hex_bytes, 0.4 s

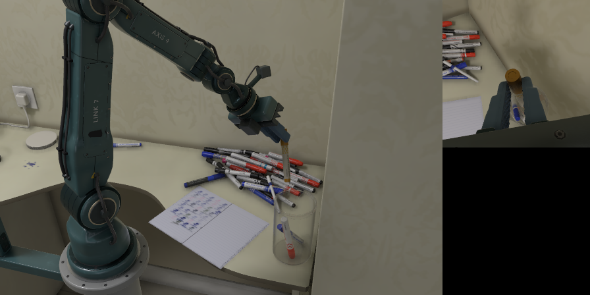R 114 582 903, 61 77 19, 70 -41 -58, 16. Camera 880, -2 56 83, 100 3 0

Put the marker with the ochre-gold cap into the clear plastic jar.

6CFA3D8858BD8B8B50E89
